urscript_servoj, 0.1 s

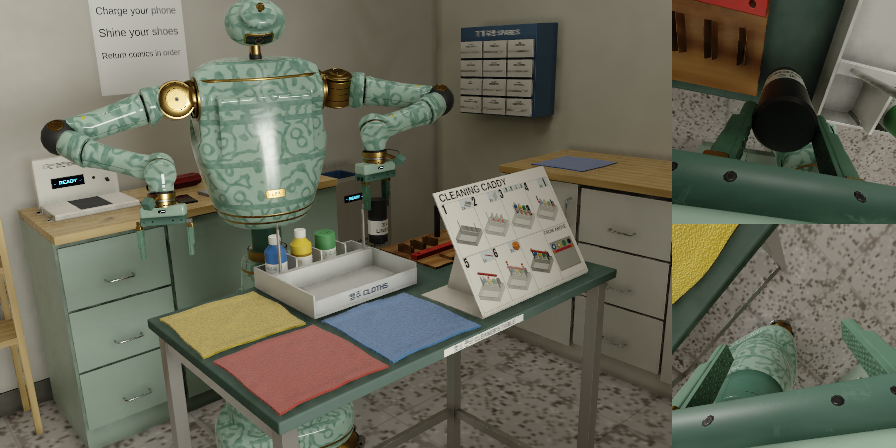R joints 13 80 -45 140 72 -87 103, 273 -333 114, 16 -4 -99, -29 -96 0, 110. L joints 75 68 -95 141 97 -98 119, 283 255 163, 1 0 -100, 26 -97 0, 55. Torso joints 414. Base. Camera 1879 -486 610, -90 35 -27, 37 93 -5
servoj([0.2202, 1.4049, -0.7792, 2.4398, 1.2482, -1.5192, 1.8050]) # right
rq_move(0) # right
servoj([1.3029, 1.1860, -1.6543, 2.4531, 1.6928, -1.7068, 2.0844]) # left
rq_move(127) # left
set_torso([0.414])
set_base([0.000, 0.000, 0.0000])

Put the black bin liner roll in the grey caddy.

servoj([0.2200, 1.4053, -0.7791, 2.4396, 1.2481, -1.5182, 1.8045]) # right
servoj([1.3612, 1.1873, -1.6355, 2.4784, 1.7824, -1.7583, 2.1184]) # left
rq_move(142) # left
set_base([0.000, 0.000, 0.0004])
